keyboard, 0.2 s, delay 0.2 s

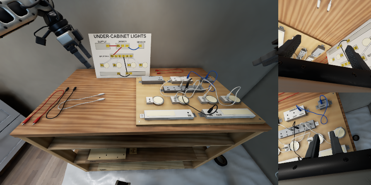R 469 145 342, 3 82 57, 100 1 -6, 26. L -240 171 432, 35 93 13, -36 0 93, 110. Base. Head 8 41. Camera 400, 0 66 75, 100 0 0

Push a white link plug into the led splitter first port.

L> a11 f47 s3 i3 l9 x80
